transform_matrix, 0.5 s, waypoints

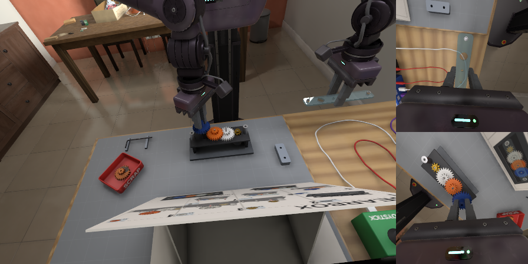R 452 -87 136, 0 0 -100, 84 -54 0, 14. L 398 288 139, 0 -1 -100, -100 -8 0, 29. Base. Camera 831 -26 523, -66 -13 -74, -3 99 -14
right matrix: 0.539 0.842 -0.002 0.452 0.842 -0.539 -0.003 -0.087 -0.003 0.000 -1.000 0.136; gripper: 0.014
left matrix: 0.085 -0.996 0.001 0.398 -0.996 -0.085 -0.006 0.288 0.006 0.000 -1.000 0.139; gripper: 0.029
base: 0.000 0.000 0.000

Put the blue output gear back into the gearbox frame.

right matrix: 0.545 0.839 0.000 0.452 0.839 -0.545 0.006 -0.084 0.005 -0.003 -1.000 0.133; gripper: 0.000
left matrix: 0.085 -0.996 0.001 0.397 -0.996 -0.085 -0.004 0.287 0.005 -0.001 -1.000 0.140; gripper: 0.000
